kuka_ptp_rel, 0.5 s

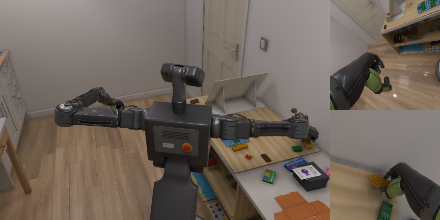R joints 71 76 -95 66 55 -46 91, 470 -683 51, 20 4 -98, 26 -96 1, 14, tips 15 27 124, 15 68 125, 7 43 66, -10 40 59, -21 40 54. L joints 62 125 -67 129 116 -45 -24, 279 422 232, 1 1 -100, -92 39 -1, 18, tips 17 -24 106, 17 -70 108, 7 -44 74, -10 -40 66, -21 -39 59. Torso joints 389. Base. Camera -1010 -209 1118, 82 22 -52, 23 -97 -5

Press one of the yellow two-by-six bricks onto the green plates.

R: PTP_REL {A1 1.76, A2 1.33, A3 2.96, A4 23.97, A5 -9.62, A6 -15.95, A7 13.81}
R: GRIP(0.5)
R: SET_thumb({thumb_x 0.6, thumb_y 0.5, thumb_z -0.9})
R: SET_middle({middle_x 0.0, middle_y 1.0, middle_z -2.9})
R: SET_ring({ring_x -0.9, ring_y 1.7, ring_z -1.6})
R: SET_little({little_x -0.4, little_y 1.2, little_z -2.0})
L: PTP_REL {A1 -0.10, A2 -0.08, A3 -0.21, A4 0.05, A5 -0.21, A6 0.26, A7 0.05}
L: GRIP(17.9)
SET_torso({t1 1.4})
